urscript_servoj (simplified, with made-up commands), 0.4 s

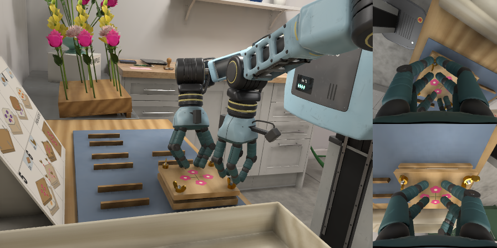R joints 57 42 -66 119 -105 83 70, 395 -57 68, 1 34 -94, -100 2 0, 22, tips 19 -19 131, 19 19 131, -19 19 131, -19 -19 131. L joints 113 23 -117 122 -80 65 118, 338 43 81, 0 0 -100, 89 45 0, 3, tips 19 9 131, 19 -9 131, -19 -10 132, -19 9 131. Torso joints 648. Base. Camera 674 623 376, -34 -90 -28, -94 33 9
right: servoj([0.9877, 0.7405, -1.1463, 2.0708, -1.8264, 1.4480, 1.2286])
right: rq_move(205)
right: set_thumb([0.019, -0.019, 0.131])
right: set_index([0.019, 0.019, 0.131])
right: set_middle([-0.019, 0.019, 0.131])
right: set_ring([-0.019, -0.019, 0.131])
left: servoj([1.9685, 0.4033, -2.0355, 2.1285, -1.4037, 1.1346, 2.0666])
left: rq_move(249)
left: set_thumb([0.019, 0.009, 0.131])
left: set_index([0.019, -0.009, 0.131])
left: set_middle([-0.019, -0.010, 0.132])
left: set_ring([-0.019, 0.009, 0.131])
set_torso([0.648])
set_base([0.000, 0.000, 0.0000])

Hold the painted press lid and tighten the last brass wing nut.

right: servoj([0.9663, 0.7465, -1.1561, 2.0625, -1.8389, 1.4219, 1.2114])
right: rq_move(141)
right: set_thumb([0.019, -0.025, 0.132])
right: set_index([0.019, 0.040, 0.135])
right: set_middle([-0.019, 0.020, 0.131])
left: servoj([1.9645, 0.3720, -2.0844, 2.1135, -1.4217, 1.0865, 2.6739])
left: rq_move(248)
left: set_thumb([0.019, 0.010, 0.131])
left: set_middle([-0.019, -0.009, 0.131])
set_torso([0.647])
set_base([0.000, 0.000, -0.0003])
